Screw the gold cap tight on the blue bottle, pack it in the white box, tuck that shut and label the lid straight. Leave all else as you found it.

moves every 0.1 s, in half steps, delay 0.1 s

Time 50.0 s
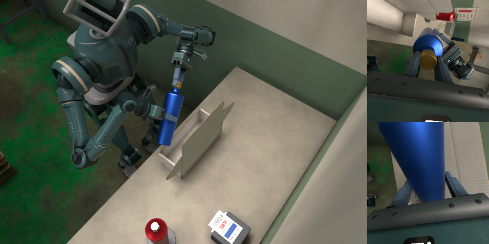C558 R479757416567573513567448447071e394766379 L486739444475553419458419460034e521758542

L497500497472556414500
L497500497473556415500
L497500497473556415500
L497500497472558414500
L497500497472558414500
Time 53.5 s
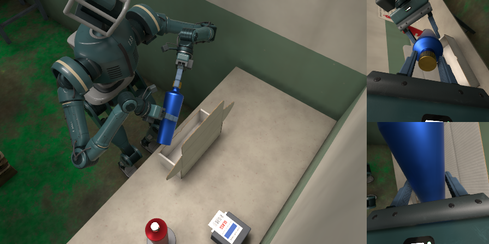C558 R479757416567573514567448447071e394766379 L485739443475552418487582556046e523754545

L500500500525448583500
L500500500525446583500
L500500500525446583500
L499500501525446583500
L499500501527446585500
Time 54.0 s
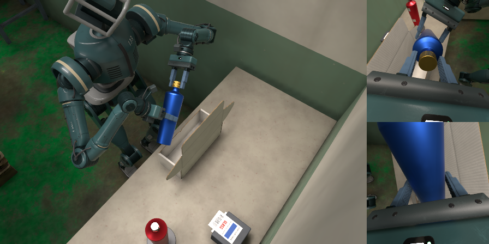C558 R479757416567573514567448447071e394766379 L486739443475552419414526543046e522756543

L499500499527446585500
L500500500525446583500
L500500500525446583500
L499500501525446583500
L500500500525446583500
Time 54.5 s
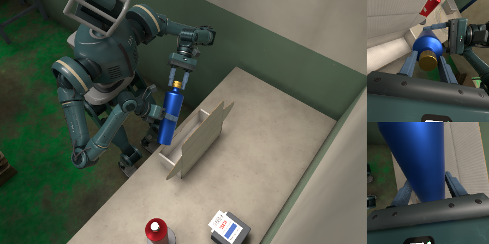C558 R479757416567573514567448447071e394766379 L486739443475553419415448493046e522758542

L500500500525446583500
L500500500525446583500
L499498501525446583500
L499500501525446583500
L500500500525446583500
